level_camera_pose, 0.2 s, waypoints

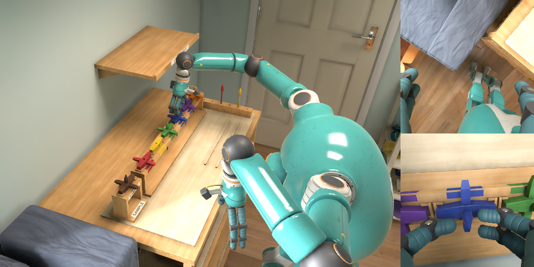R -59 903 1405, -11 99 -5, -34 -9 -94, 25, tips 0 -22 130, 12 20 131, -12 20 131. L 109 771 683, 0 100 0, -23 0 97, 126, tips 0 75 145, 12 -74 147, -12 -74 147. Base. Camera 1063, 3 59 81, 100 -4 0
R485726601489599495466491406025t500500500i500500500m500500500 L527693421500600500477500597126t500500500i500500500m500500500 B500500500

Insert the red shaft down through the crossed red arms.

R488719604489599495466491406025i500501500 B501500500
